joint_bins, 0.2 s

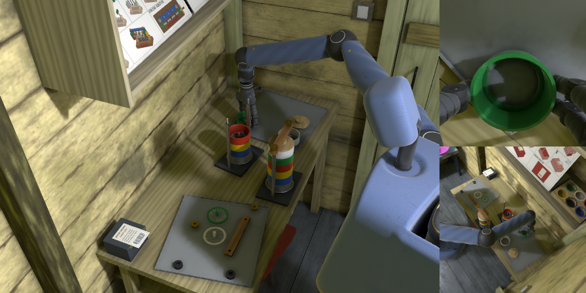R joints 103 31 -128 63 -67 23 -29, 970 -410 43, 1 0 -100, -88 47 -1, 91, tips 0 -58 177, 15 56 178, -15 55 178. Torso joints 636. Base. Camera -272 932 1432, 56 -52 -65, -71 -70 -5

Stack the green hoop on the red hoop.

130 128 128 129 126 129 128 127 128 128 128 128 127 128 128 128 128 128 128 128 128
